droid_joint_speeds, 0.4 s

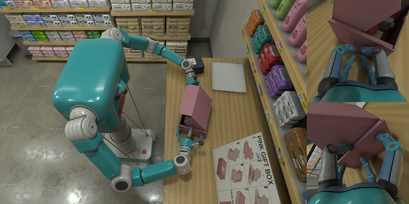R joints 23 27 -15 86 -84 64 -67, 499 -133 924, 22 92 -32, -9 -31 -95, 35, tips 0 -31 123, 61 0 122, 0 17 123, -58 0 123. L joints 37 40 -42 80 -73 41 -109, 547 128 899, 32 -84 -44, -57 -54 62, 18, tips 0 14 122, 17 0 123, 0 -17 123, -17 0 123. Torso joints 493. Base. Camera 381 -563 1891, -9 54 -84, 99 9 -5

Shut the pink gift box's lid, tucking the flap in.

[0.19, -0.01, -0.06, -0.30, 0.22, 0.36, -0.30, 0.72, 0.000, 0.000, 0.000, -0.005, 0.000, 0.004, 0.000, 0.000, 0.000, -0.009, 0.000, 0.004, -0.26, 0.29, -0.08, 0.60, -0.25, -0.32, 0.39, 0.77, 0.000, 0.006, 0.002, 0.000, 0.000, 0.000, 0.000, 0.000, 0.000, 0.000, 0.000, 0.000, 0.000, 0.000, 0.000, 0.000]
